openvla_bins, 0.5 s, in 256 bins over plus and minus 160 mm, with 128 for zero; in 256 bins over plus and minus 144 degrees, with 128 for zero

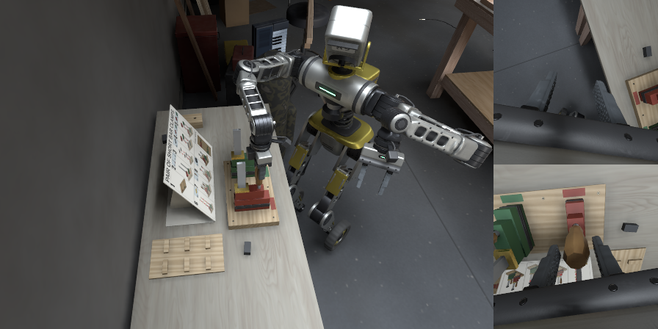R 45 21 1160, 0 68 73, 25 71 -66, 47. L 366 67 981, -17 90 41, -90 -31 30, 53. Base. Camera 1102, -1 -68 -74

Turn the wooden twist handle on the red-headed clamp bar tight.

128 128 128 128 128 127 16 128 128 128 128 128 128 123 128 128 128
